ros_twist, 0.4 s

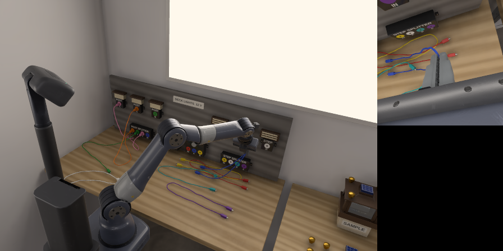R 614 -371 248, 50 -1 -87, -1 -100 1, 3. Base. Camera -566 -613 1037, 79 38 -49, 45 -89 4

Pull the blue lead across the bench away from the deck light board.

twist: {linear: {x: -0.001, y: 0.025, z: 0.035}, angular: {x: 0.00, y: -0.01, z: -0.01}}
gripper: {position: 0.000}
cmd_vel: {linear: {x: 0.000, y: 0.000}, angular: {z: 0.000}}
